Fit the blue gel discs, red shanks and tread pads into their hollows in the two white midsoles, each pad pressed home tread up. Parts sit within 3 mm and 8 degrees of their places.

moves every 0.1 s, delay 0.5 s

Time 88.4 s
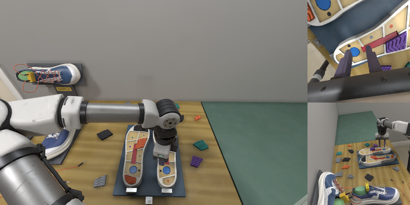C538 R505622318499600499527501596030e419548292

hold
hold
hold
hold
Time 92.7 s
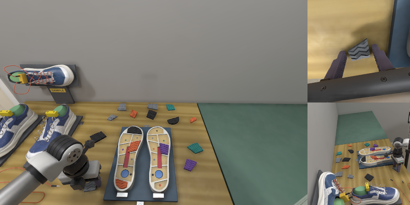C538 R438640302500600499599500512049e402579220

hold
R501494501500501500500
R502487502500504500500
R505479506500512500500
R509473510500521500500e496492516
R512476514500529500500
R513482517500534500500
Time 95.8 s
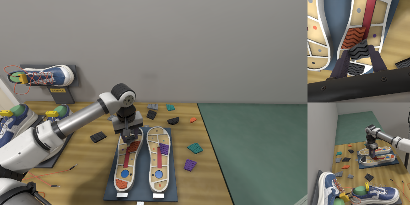C538 R472624343499600499405499469041e407579282

R502504502
hold
R500500500
hold
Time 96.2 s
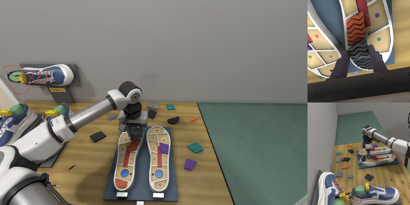C538 R477626349500600499400500510041e411580289

hold
R500502500
R499504500
R499504499
R500503499
R500503500
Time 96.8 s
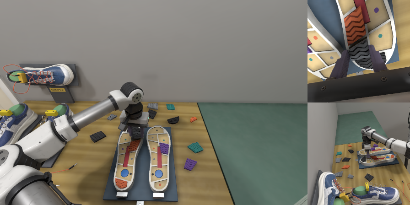C538 R478627349500600499401500515042e411581290

R500504500
R500505500
R500506500
R499508500
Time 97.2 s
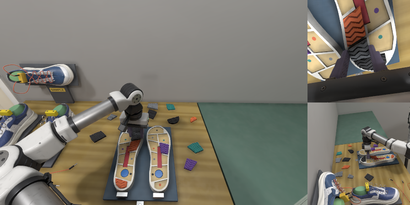C538 R477628349500600499401500515042e411581290

R499512500
R499515500
R499518499
hold
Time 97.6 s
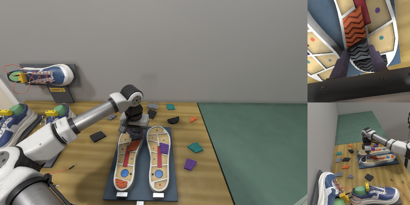C538 R477630349500600499401500515042e411582290

R499518499
hold
R499518499499500501500
hold
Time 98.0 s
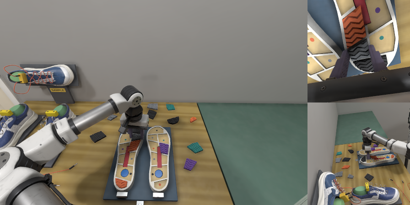C538 R477630350500600500401500515042e411583290

R499516499
R499510499
R499503499499500500510
R499501499499500500506
R499500499
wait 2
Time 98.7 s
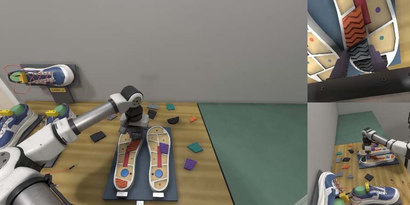C538 R477630350500600500401500515042e411583290

hold
hold
hold
R500494501500499500500
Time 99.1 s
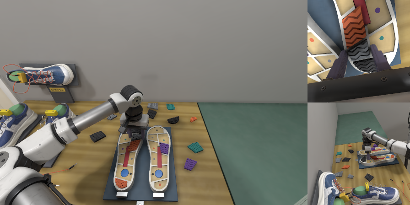C538 R477630349500600499401500515049e411582290

R499489505500497500500
R496488519500489500500
R493490535500479500512
R490494546500472500500
R489497552500468500500
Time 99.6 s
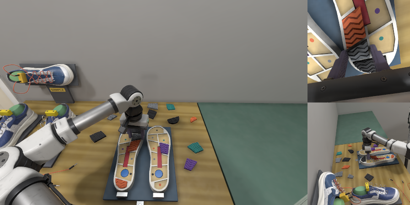C538 R477630349500600499401500515048e411582290

R489499554500467500500
R488501555501467501500e525500530
R488506554501467501500
R489512550501469500500
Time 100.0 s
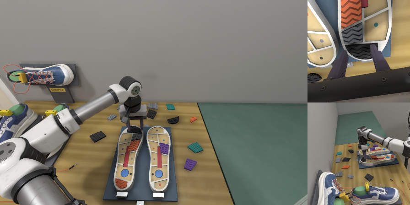C538 R475625360500600499400500492049e414579294

R491518540501475500500
R493521529501482501500
R497518516501490501500
R499514506
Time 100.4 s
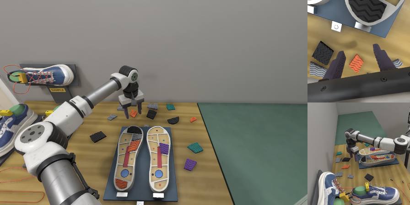C538 R470626383500600498416499446060e423578306

R499507502501499500500
hold
hold
hold
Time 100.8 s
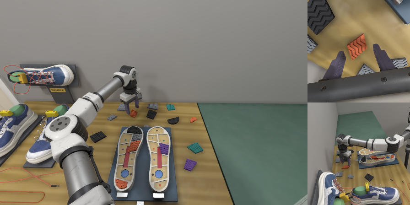C538 R467633399500600498439498421060e434580316

R500504500
R500507500
R500509500500501500500
R499508500
R499506500
